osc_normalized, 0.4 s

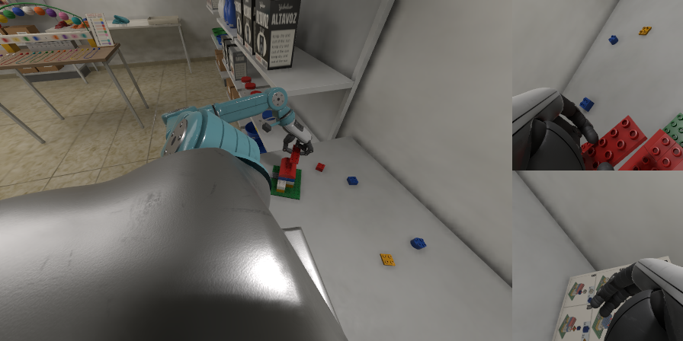R 470 -301 237, 0 0 -100, 96 29 0, 51, tips 15 14 124, 21 80 125, 4 79 125. L 341 511 134, 0 -1 -100, -88 48 0, 16, tips 17 -24 107, 17 -66 108, 7 -45 63. Base. Head 78 49. Camera 91 76 583, 14 65 -75, 98 -21 0

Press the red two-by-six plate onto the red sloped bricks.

[0.000, 0.000, 0.000, 0.000, 0.000, 0.000, -0.07, 0.000, 0.000, 0.000, 0.000, 0.000, 0.000, 0.000, 0.000, 0.000, 0.000, 0.000, 0.000, 0.003, 0.010, 0.000, 0.97, 0.000, 0.000, 0.000, 0.000, 0.000, 0.000, 0.000, 0.000, 0.000, 0.055, -0.168, 0.116, 0.000, 0.000]
